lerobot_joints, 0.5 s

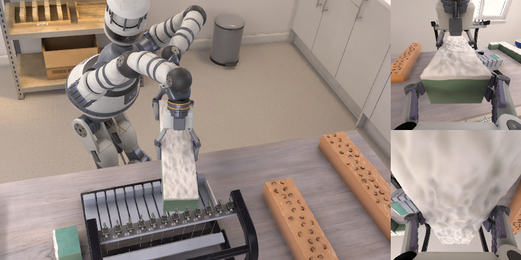R joints 157 -4 -47 41 24 -90 27, 521 -385 202, 18 -26 -95, 82 57 -1, 93. L joints 153 0 80 90 73 29 67, 429 -252 221, 53 -77 -35, -82 -57 1, 93. Torso joints 393. Camera 940 -1184 1122, -31 67 -67, 87 48 8
{"right_j1.pos": 157.4, "right_j2.pos": -3.6, "right_j3.pos": -47.3, "right_j4.pos": 41.1, "right_j5.pos": 24.2, "right_j6.pos": -89.7, "right_j7.pos": 27.2, "right_grip.pos": 77, "left_j1.pos": 153.0, "left_j2.pos": -0.2, "left_j3.pos": 79.7, "left_j4.pos": 89.6, "left_j5.pos": 73.2, "left_j6.pos": 29.3, "left_j7.pos": 67.5, "left_grip.pos": 77, "t1.pos": 393.0}

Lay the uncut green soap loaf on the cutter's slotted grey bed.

{"right_j1.pos": 157.7, "right_j2.pos": -5.6, "right_j3.pos": -55.8, "right_j4.pos": 55.9, "right_j5.pos": 25.0, "right_j6.pos": -80.9, "right_j7.pos": 32.0, "right_grip.pos": 69, "left_j1.pos": 140.4, "left_j2.pos": -3.9, "left_j3.pos": 79.6, "left_j4.pos": 80.0, "left_j5.pos": 89.6, "left_j6.pos": 13.7, "left_j7.pos": 35.6, "left_grip.pos": 69, "t1.pos": 394.2}
